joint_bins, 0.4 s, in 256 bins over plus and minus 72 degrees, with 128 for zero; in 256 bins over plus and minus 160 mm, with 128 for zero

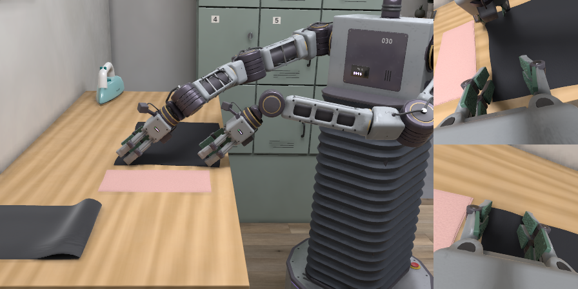R joints 76 16 -74 36 25 -70 -103, 887 -348 911, 51 -55 -66, -73 -68 0, 63. L joints 61 5 -63 69 -133 50 8, 731 -179 910, 51 -56 -65, -74 -67 0, 63. Torso joints 303. Camera 1660 709 1379, -70 -64 -33, -68 73 2

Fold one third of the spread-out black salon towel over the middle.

127 132 128 134 128 126 129 122 128 128 128 129 126 128 130 110 128
